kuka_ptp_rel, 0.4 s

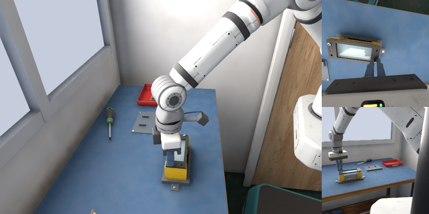R joints -43 45 86 0 50 -167, 510 418 885, 0 0 -100, -50 87 0, 8. Torso joints 493. Camera 318 852 1371, 38 -76 -54, -90 -43 -3

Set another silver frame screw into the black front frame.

PTP_REL {A1 0.00, A2 -0.20, A3 -0.04, A4 0.00, A5 0.24, A6 0.00}
GRIP(0.4)
